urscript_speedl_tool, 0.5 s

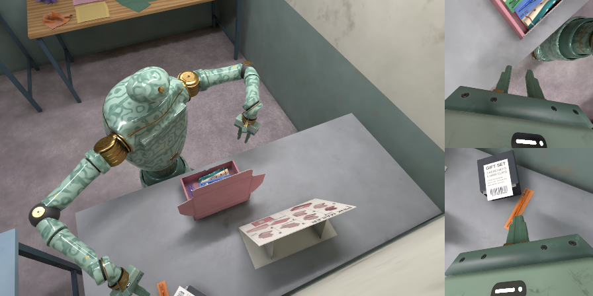R -274 1111 77, 54 80 -28, -47 0 -88, 0. L 112 1067 757, -14 98 -16, -85 -4 52, 30. Base. Camera 2039, 1 84 55, 100 -1 0

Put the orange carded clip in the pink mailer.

speedl(in_tool([0.108, 0.071, 0.116, -0.01, 0.11, 0.02]), a=5) # right
rq_move(247) # right
speedl(in_tool([0.000, 0.000, 0.000, 0.00, 0.00, 0.00]), a=5) # left
rq_move(185) # left
set_base([0.000, 0.000, 0.000])
